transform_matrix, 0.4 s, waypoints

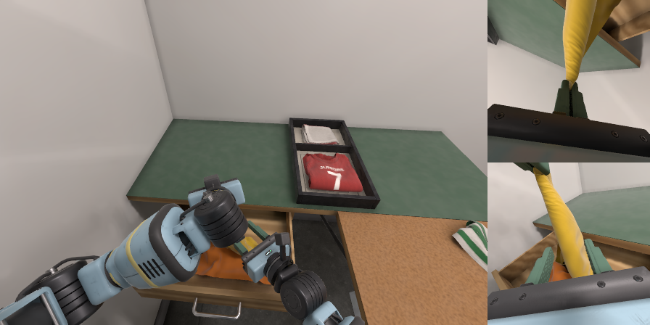R 460 39 873, 72 67 -19, 67 -74 -2, 52. L 520 117 985, 81 26 -52, -37 92 -11, 2. Base. Head 5 42. Camera 141 7 1412, 74 6 -67, 9 -100 0
right matrix: 0.152 0.674 0.723 0.460 0.112 -0.738 0.665 0.039 0.982 -0.021 -0.188 0.873; gripper: 0.052
left matrix: -0.454 -0.369 0.811 0.520 -0.280 0.923 0.263 0.117 -0.846 -0.108 -0.523 0.985; gripper: 0.002
base: 0.000 0.000 0.000
head: 0.087 0.733

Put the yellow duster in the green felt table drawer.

right matrix: 0.247 0.635 0.732 0.460 0.164 -0.771 0.615 0.040 0.955 -0.031 -0.295 0.866; gripper: 0.058
left matrix: -0.396 -0.459 0.795 0.518 -0.508 0.831 0.227 0.121 -0.765 -0.314 -0.563 0.986
head: 0.086 0.730
